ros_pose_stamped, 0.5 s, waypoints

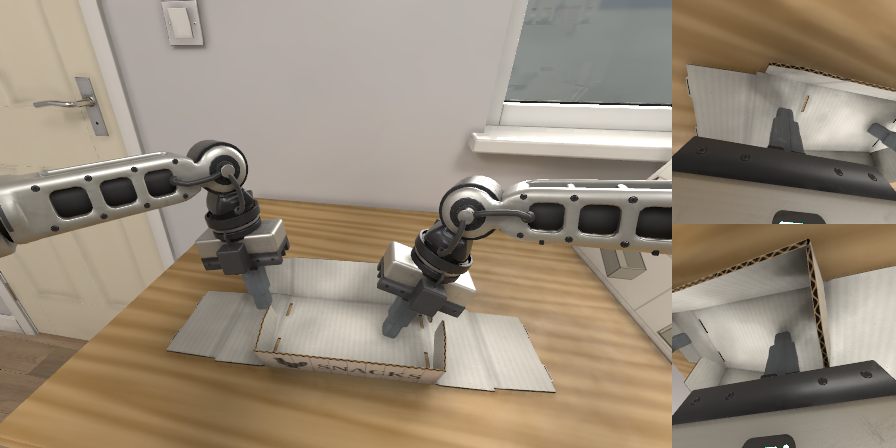R 458 -65 795, 4 35 -94, -8 -93 -35, 0. L 490 126 812, -4 -18 -98, -8 -98 18, 0. Base. Camera 129 3 1142, 88 3 -48, 4 -100 0
right_pose: {position: {x: 0.4582, y: -0.0646, z: 0.7950}, orientation: {x: -0.983, y: 0.041, z: -0.013, w: 0.176}}
right_gripper: {position: 0.0000}
left_pose: {position: {x: 0.4905, y: 0.1264, z: 0.8115}, orientation: {x: 0.995, y: -0.043, z: -0.016, w: 0.089}}
left_gripper: {position: 0.0000}
base: {forward: 0.0000, left: 0.0000, turn_left: 0.000}

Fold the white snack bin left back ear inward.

right_pose: {position: {x: 0.4573, y: -0.0645, z: 0.7801}, orientation: {x: -0.984, y: 0.042, z: -0.008, w: 0.171}}
left_pose: {position: {x: 0.5665, y: 0.1667, z: 0.8053}, orientation: {x: 0.995, y: -0.044, z: -0.007, w: 0.085}}
base: {forward: -0.0001, left: 0.0000, turn_left: 0.000}
